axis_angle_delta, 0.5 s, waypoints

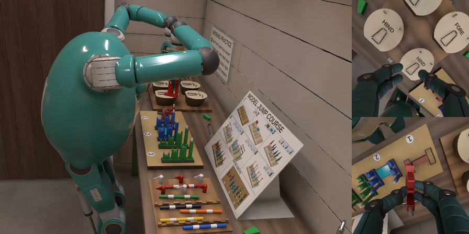R 308 55 211, 0 -1 -100, 39 92 -1, 5, tips 0 -11 145, 12 13 146, -12 10 147. L 316 332 189, 1 0 -100, 70 -72 1, 28, tips 0 23 145, 12 -22 146, -12 -22 147. Base. Camera 59 -1272 685, 18 89 -42, 98 -16 9

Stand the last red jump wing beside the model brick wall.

right position: -0.6 10.0 -6.6; rotation: 0.02 -0.01 1.00 19.8; gripper: 0.0; thumb: 0.0 1.4 -0.7; index: 0.0 -1.1 -0.5; middle: 0.0 -1.1 -0.5
left position: 0.0 0.0 0.0; rotation: -0.86 -0.51 -0.02 0.1; gripper: 2.8; thumb: 0.0 0.1 0.0; index: 0.0 0.0 0.0; middle: 0.0 0.0 0.0
base: 0.0 0.0 0.0
